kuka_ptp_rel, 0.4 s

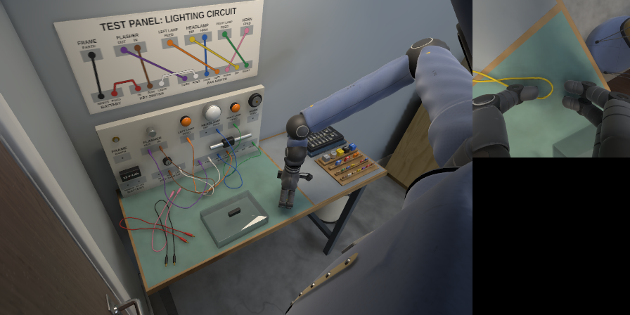R joints 92 60 -128 121 -57 -17 14, 539 -384 13, 0 0 -100, -66 75 0, 40, tips 0 -32 159, 15 30 160, -15 30 160. Torso joints 867. Base. Camera 110 247 912, 57 -47 -68, -62 -79 3

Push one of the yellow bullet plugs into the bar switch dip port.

PTP_REL {A1 0.53, A2 1.55, A3 3.20, A4 1.75, A5 -3.79, A6 0.97, A7 1.02}
GRIP(40.4)
SET_torso({t1 3.4})
